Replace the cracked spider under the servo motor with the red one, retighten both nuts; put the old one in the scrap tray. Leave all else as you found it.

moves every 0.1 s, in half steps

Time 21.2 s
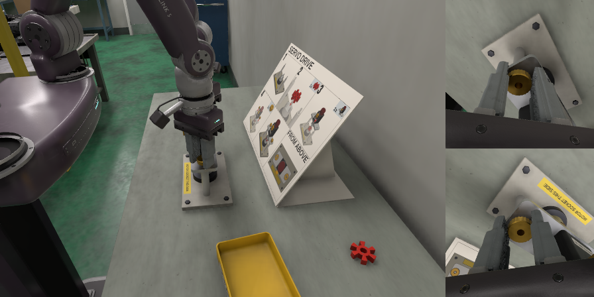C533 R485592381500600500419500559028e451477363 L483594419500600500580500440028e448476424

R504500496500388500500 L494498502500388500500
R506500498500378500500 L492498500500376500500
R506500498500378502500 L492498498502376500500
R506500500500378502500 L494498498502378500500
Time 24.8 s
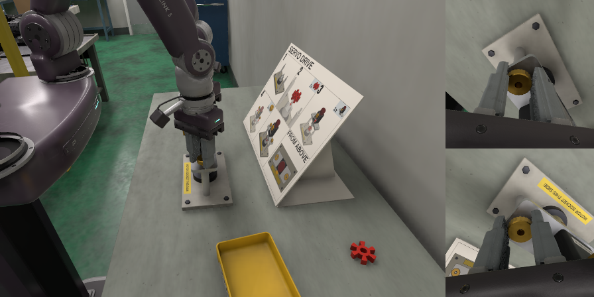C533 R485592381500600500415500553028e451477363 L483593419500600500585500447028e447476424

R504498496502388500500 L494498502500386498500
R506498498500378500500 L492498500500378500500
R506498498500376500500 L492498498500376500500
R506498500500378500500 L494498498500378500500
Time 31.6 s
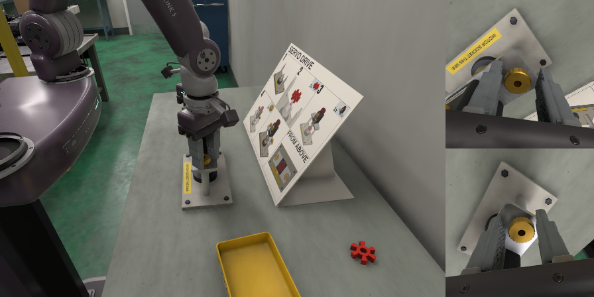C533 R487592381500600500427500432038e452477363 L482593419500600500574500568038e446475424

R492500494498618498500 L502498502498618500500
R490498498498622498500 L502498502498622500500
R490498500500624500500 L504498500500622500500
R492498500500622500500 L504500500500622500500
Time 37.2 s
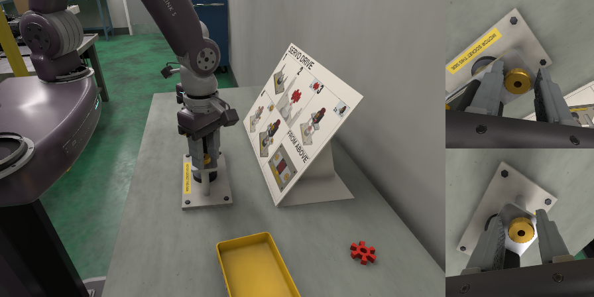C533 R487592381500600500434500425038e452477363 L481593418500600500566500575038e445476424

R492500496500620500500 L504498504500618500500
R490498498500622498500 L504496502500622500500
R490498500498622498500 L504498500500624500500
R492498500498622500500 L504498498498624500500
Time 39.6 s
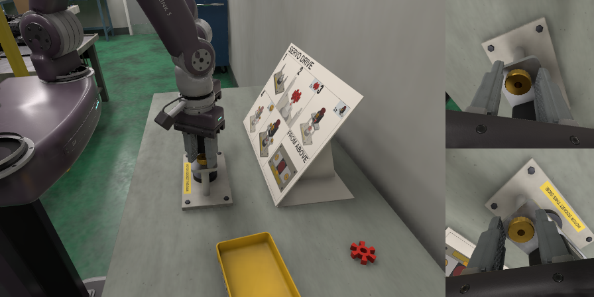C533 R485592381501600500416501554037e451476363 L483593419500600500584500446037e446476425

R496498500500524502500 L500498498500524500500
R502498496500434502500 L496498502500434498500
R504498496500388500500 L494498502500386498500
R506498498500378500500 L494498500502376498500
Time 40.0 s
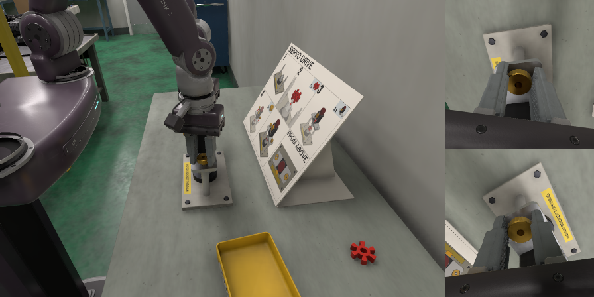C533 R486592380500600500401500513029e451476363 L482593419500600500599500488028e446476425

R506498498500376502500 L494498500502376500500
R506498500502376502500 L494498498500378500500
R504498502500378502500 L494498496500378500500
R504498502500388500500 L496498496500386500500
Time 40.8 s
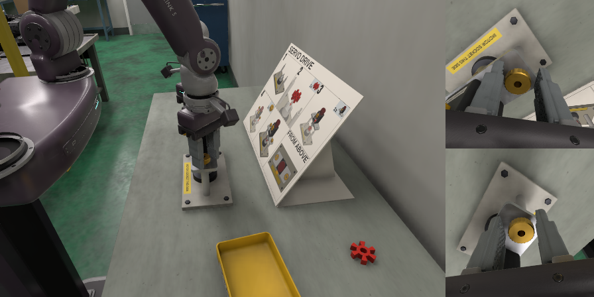C533 R487592381500600500426500432038e452477363 L481593419500600500574500568038e445476425

R492498496500618498500 L504498502500618500500
R490498498498620498500 L502498502500620500500
R490498500498622500500 L502498500500622500500
R492498500500622500500 L504498500498622500500
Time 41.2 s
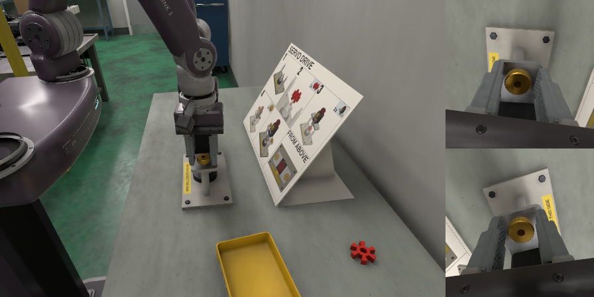C533 R486592380500600500401500514038e451476363 L483593419500600500599500486038e445476425

R492498502500624500500 L504498498498624500500
R492500502500604500462 L504498498500604500462
R496500500500522500500 L500498498500522498500
R502498496500434500500 L496498500500434498500
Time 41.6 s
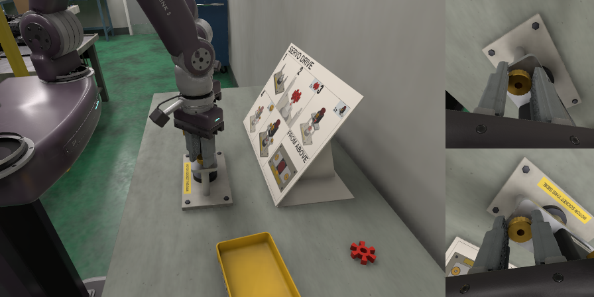C533 R485592381500600500415500553029e451476363 L483593419500600500585500447029e446476425

R504498496500388500500 L494498500500388498500
R506498498500378500500e500500500 L492498500502378500500e504494500
R506498498500378502500 L492498498502376500500
R506498500500378502500 L494498496500376500500
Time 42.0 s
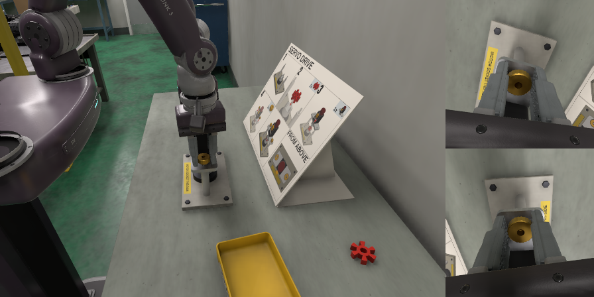C533 R486592381500600500405500468029e451477363 L482593419500600500595500531029e446475425

R504498502500378500500 L494498494500376500500
R504498502500386500500 L496498494500386498500
R502492502500428500500 L498494496500428498500
R500488500502472500500 L500488498500470500500
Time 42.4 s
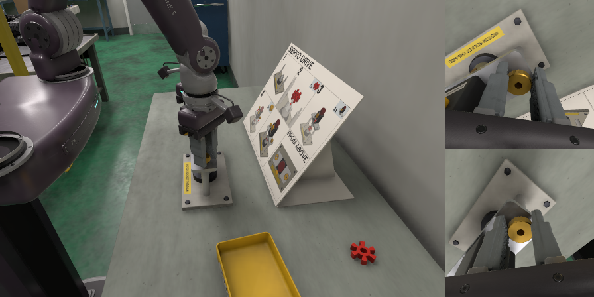C533 R487591381500600500443500418029e452477363 L481592418500600500558500582029e445475424

hold
R498496498500500500500
hold
hold
hold
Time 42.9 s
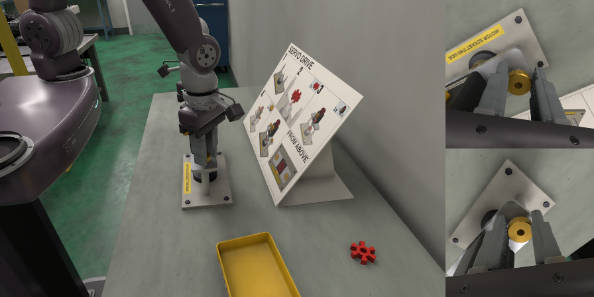C533 R488590381500600500445500416029e451476362 L481591418500600500555500584029e445474424

hold
R496496500
L496498500
hold
hold
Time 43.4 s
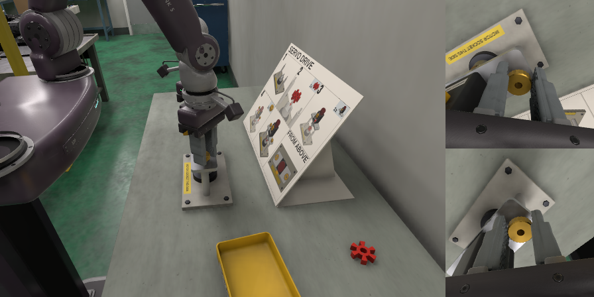C533 R487590381500600500445500416029e451476362 L481591418500600500555500584029e445474424

hold
R498490492500514500500 L496490504
R496484486500528500500 L494484510
R494486480500540500500 L490486522
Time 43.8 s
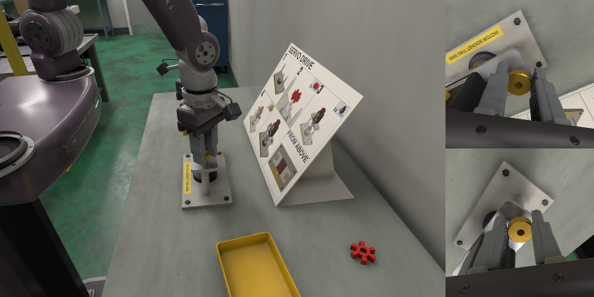C533 R487588380500600500437500422029e450475361 L480590419500600500555500584029e443473425

R494494476500546500500 L486494532
R496498476500548500500 L487500538
R496500476498550500500 L487500538
R496500474498550500500 L487502538
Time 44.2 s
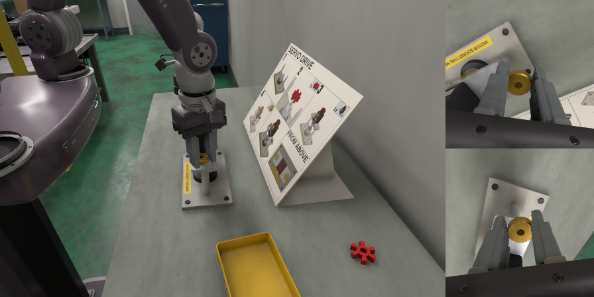C533 R486588375500600500414500449029e450474358 L478589427500600500555500584029e442472430

R496498474500550500500 L485506536
R494498476500550500500 L487516534
R494500476498550500500 L486526532
R496502476498550500500 L490538528
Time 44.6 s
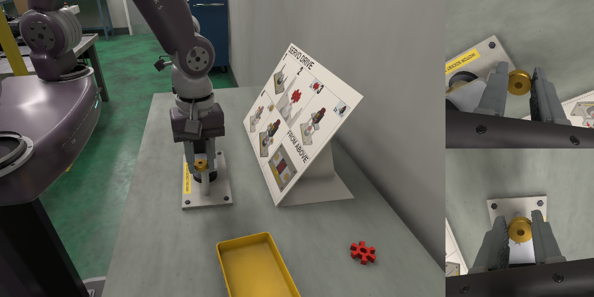C533 R486588370500600500402500479029e449473356 L476592434500600500555500584029e444473434

R496506474500550500500 L490544524
R494514474500550500500 L492546522
R494524472500554500500 L490546520500500498500
R494540470498558500500 L490548518
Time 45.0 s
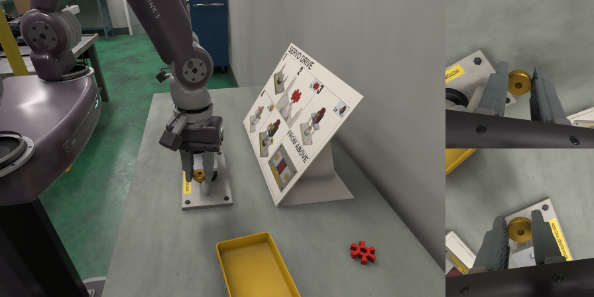C533 R485592364500600500402500522029e451474353 L474603440500600500555500584029e449480438

R494556468498562498500 L492548516
R494568468500566498500 L496546512
R494570470500562498500 L496544506
R496570478500544498500 L498536502
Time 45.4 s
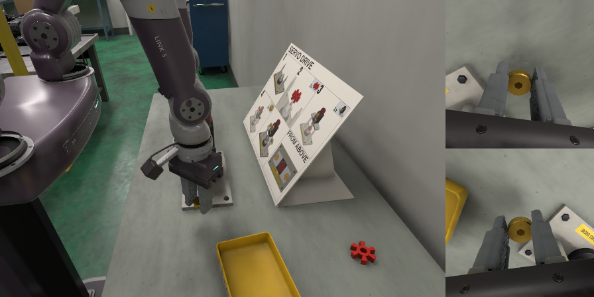C533 R484604358500600500419500559029e459483352 L473613442500600500555500584029e455489440

R496568486500526500500 L498526500
R496554494500512500500 L498518500
R498534498 L498514500
R498516500 L498508500
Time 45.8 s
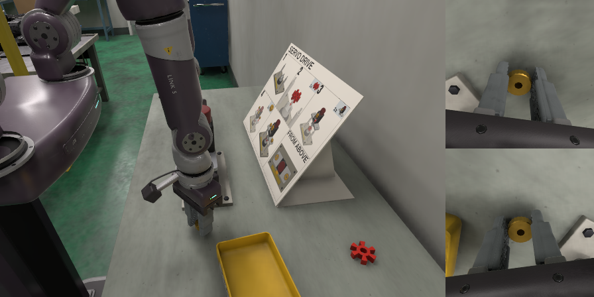C533 R484618356500600500431500572029e465493352 L474619442500600500555500584029e457493441

R498504500500498498517 L496504500500500500517
hold
R498498500500500500500
L500498500
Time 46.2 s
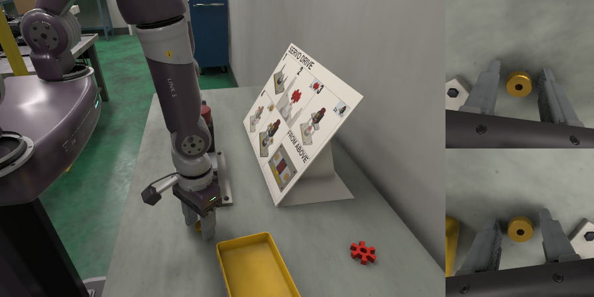C533 R484618356500600500431500572046e466494352 L473620442500600500555500584046e457494441

hold
hold
L498498498
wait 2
R500490500 L498474498
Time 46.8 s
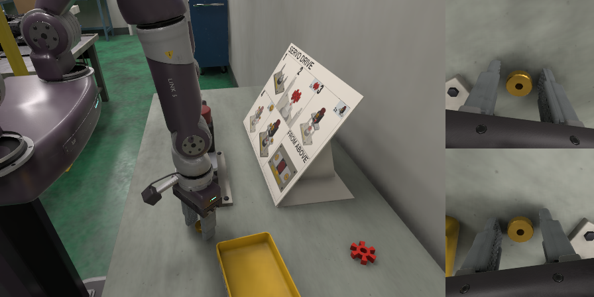C533 R484618356500600500431500572046e466494352 L473620442500600500555500584046e457494440

R500482500 L496446494500496500500
R498474498500502500500 L488418480500488500500
R496466498500506500500 L477402466500478500532
R498458496500516500500 L475392458500474500500
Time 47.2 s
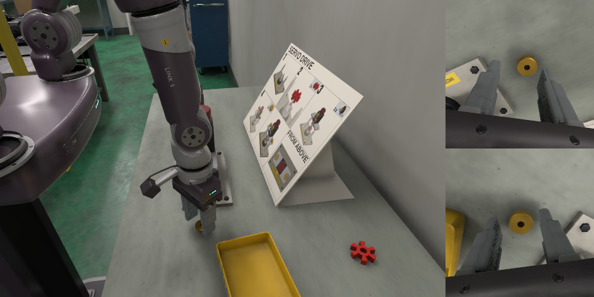C533 R484613356500600500432500573046e463489351 L471604439501600500548500588046e448480437

R500452496500524500500 L473390456500472502500
R502448496500532500500 L475390456500472502500
R502446496500538500512 L475392452500470502500
R502446496500540500500 L479402442498468502500
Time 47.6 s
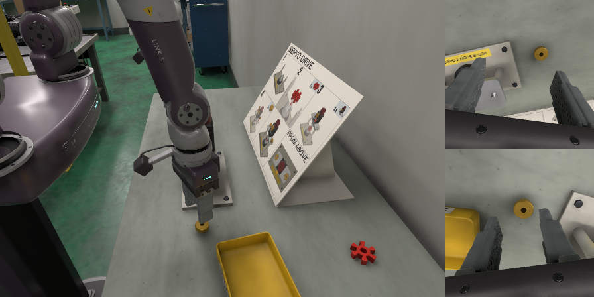C533 R484603355501600500450500587057e458481350 L467581429501600501528499596078e429464431

R502446494498540500500 L491414432498468502500
R502450494498538500500 L521436418500470502500
R502454496500534502500 L549456409500470502500
R504462496500528502500 L565468409498472502500
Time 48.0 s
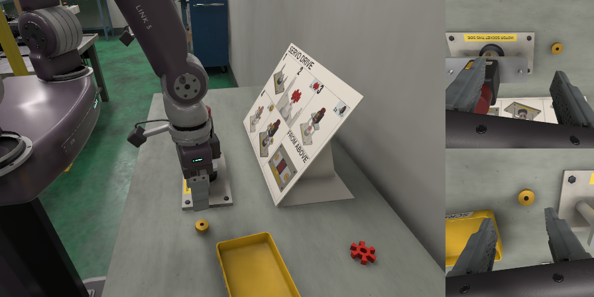C533 R485592354501600500476500597058e451474348 L470567413500600501506498600078e423459425

R504468496500524500500 L569472417498474500500
R500476498500518500500 L551488439498480500500
R498480500500512500500 L529506462498488500500
R496488500500506500500 L512510482498494498500
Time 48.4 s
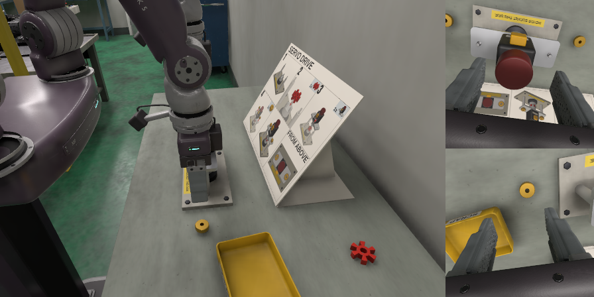C533 R485586353501600500490500599058e448470347 L481565399499600501492499600078e431463419

hold
hold
hold
hold
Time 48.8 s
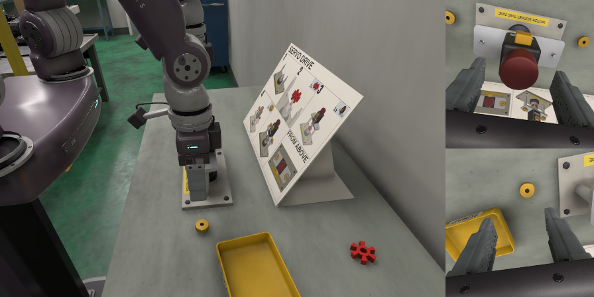C533 R485586353500600500491500600058e448470347 L481565399500600501491499600078e431463419

hold
L500524502
L502552502
L502572502
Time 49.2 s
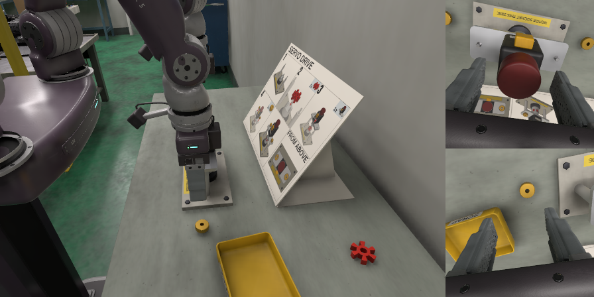C533 R485586353500600500491500600058e448470347 L482571399500600501491499600078e434466418

L500576502
L498568500
L496556500
L496534500
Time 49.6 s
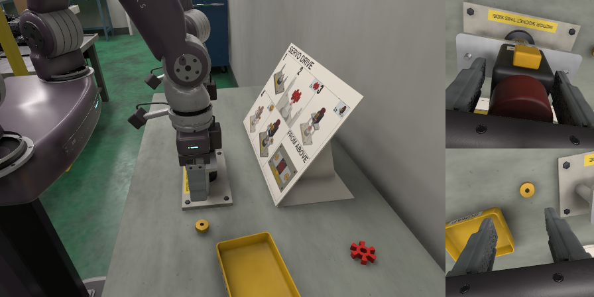C533 R485586353500600500491500600058e448470347 L482586399500600501491499600078e442473415

hold
hold
L498498502
L498498502498500500460
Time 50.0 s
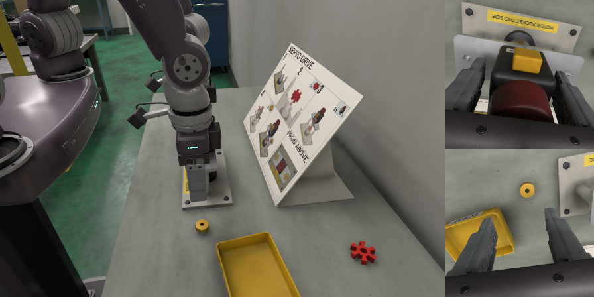C533 R485586353500600500491500600058e448470347 L482587399500600501491499600078e443474414

L498500500498500500460
L498500500500500500460
L498500500500500500490
L498498500500500500490
L498488500500500500490
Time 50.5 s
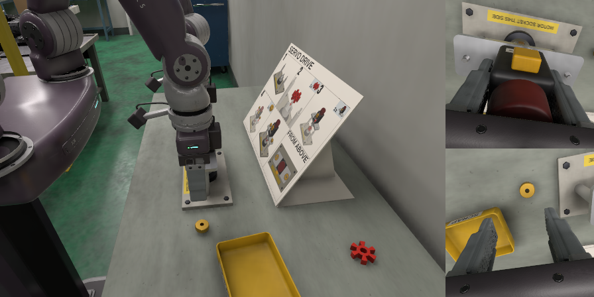C533 R485586353500600500491500600058e448470347 L482587399500600500491500600062e443474415

L498476500
L500462500
L498454500
L498434500
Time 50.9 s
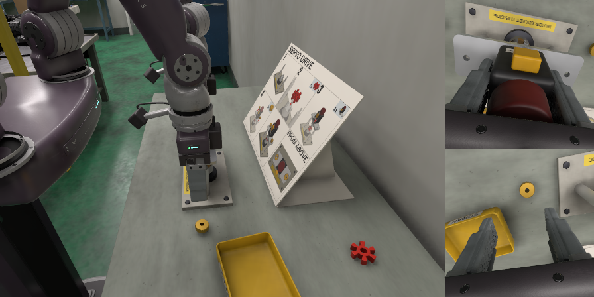C533 R485586353500600500491500600058e448470347 L482581399499600500491500600062e440471416

L498424500
L500426498
L498442500
L500462500
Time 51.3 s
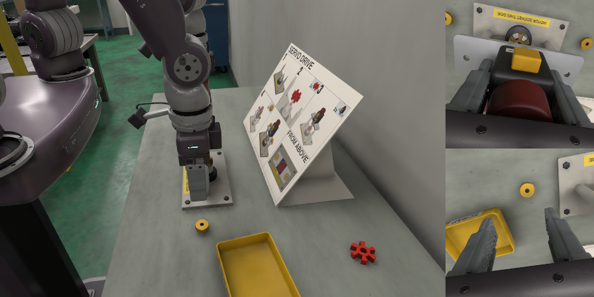C533 R485586353500600500491500600058e448470347 L482569399500600500491500600062e434465418

hold
hold
hold
hold
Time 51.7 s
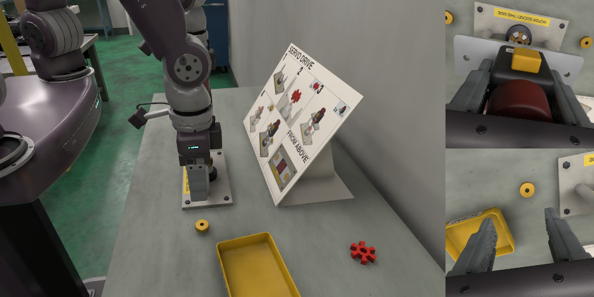C533 R485586353500600500491500600058e448470347 L482568399500600500491500600062e433465418

L484490520
R496498506 L469490542
R496498530500492500500 L451490567
R495498560500484500500 L439490585
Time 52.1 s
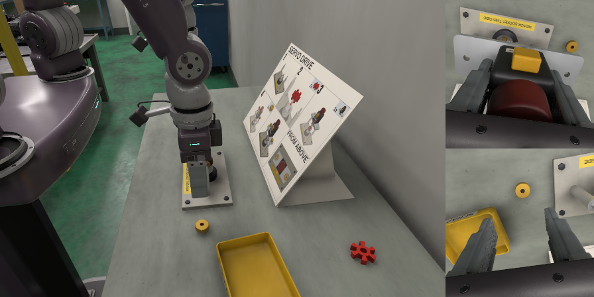C533 R485586357500600500487500599058e448470348 L475568409500600500491500600062e429462422

R493498594500474500500 L431490595
R492498618500466500500 L429490597
R492498628500462500500 L433490593
R492502628502462500500 L437492585
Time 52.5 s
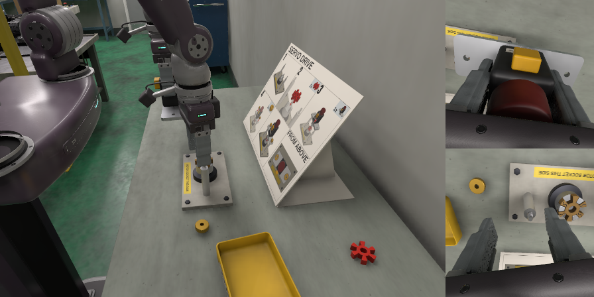C533 R484586378500600499467501594058e448472360 L464568427501600499491501600062e417458431

R492514622502460500500 L449492567
R494526608504462500500 L465490545
R495542566504474500500 L482490522
R498550522504486500500 Le506494504
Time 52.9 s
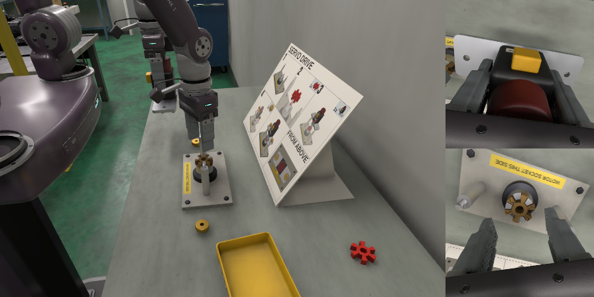C533 R483592400500600499445501583058e449480373 L456568438500600500491500600062e412457434

R500534500
L498490494
hold
hold
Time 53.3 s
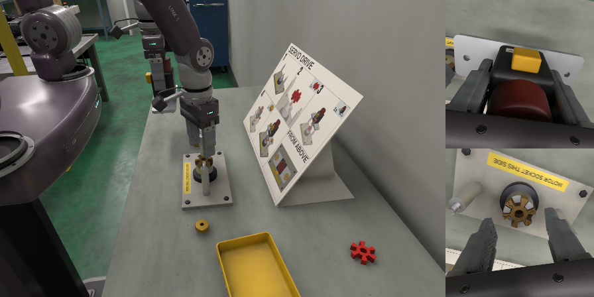C533 R484596400500600500443500582058e451482375 L456568438500600500491500600062e412456434

R498520500
R502540500
R502546498
R500538498
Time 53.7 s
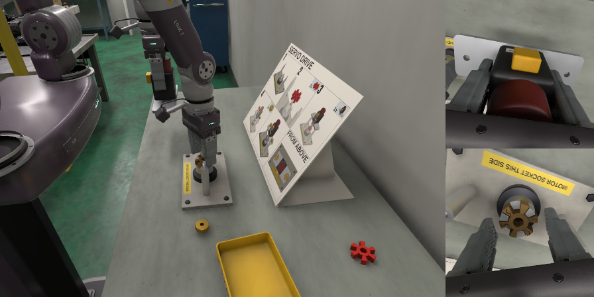C533 R484604400500600500443500582058e454487377 L456568438500600500491500600062e412456434

R498522498
hold
hold
R496498496500498500460
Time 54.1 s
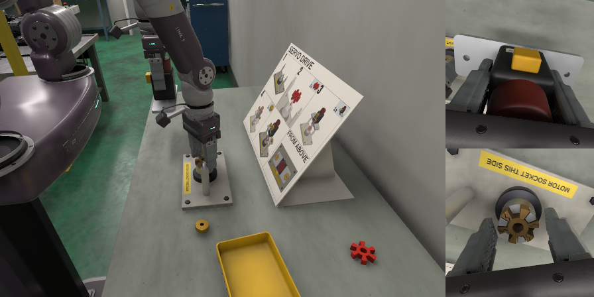C533 R484606400500600500443500582058e455489377 L456568438500600500491500600062e412456434

R498498496500498500460
R498498498500500500460
R498498500500500500490
R498496500500500500490
R498484500500500500490
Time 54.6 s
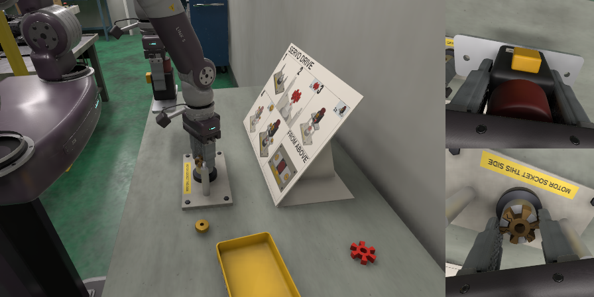C533 R484606400500600500442500582044e455490377 L456568438500600500491500600062e412456434

R498468500
R498446500
R498430498
R498430498
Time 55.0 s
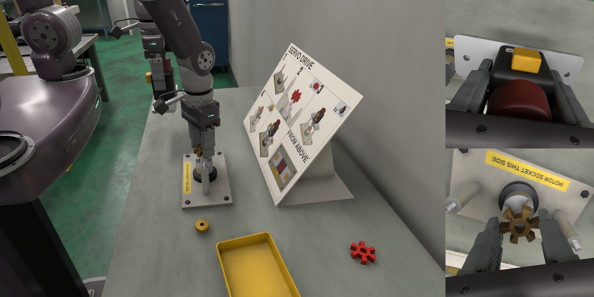C533 R484596401500600500442500581044e451483375 L456568438500600500491500600062e412456434

R498440496500500500500
R498462498
hold
R498498498
